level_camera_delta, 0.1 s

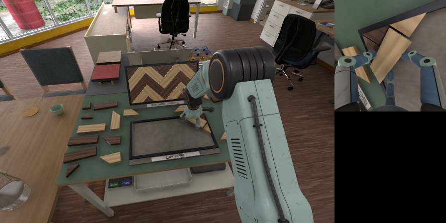R 148 675 572, 14 97 19, -59 24 -77, 62, tips 0 -43 146, 31 18 147, -32 19 146. Base. Camera 722, 0 72 69, 100 0 0

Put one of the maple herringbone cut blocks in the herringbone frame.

R500509500500500500485t500505499i499497500m500497500
